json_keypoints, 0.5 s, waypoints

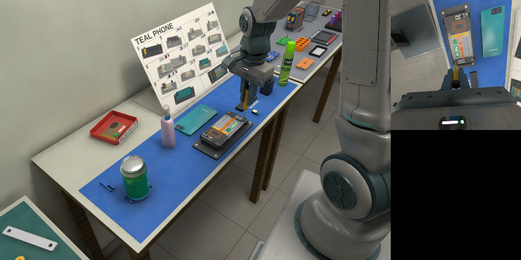R 382 -236 852, 0 1 -100, 98 -22 0, 14. Base. Camera 120 431 1359, 41 -62 -67, -84 -55 0
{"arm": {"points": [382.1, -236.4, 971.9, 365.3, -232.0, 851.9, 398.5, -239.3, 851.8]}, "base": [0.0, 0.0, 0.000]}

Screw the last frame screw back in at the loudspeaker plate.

{"arm": {"points": [382.4, -237.4, 970.5, 381.4, -226.8, 850.6, 383.8, -246.7, 850.4]}, "base": [0.1, -0.1, 0.000]}
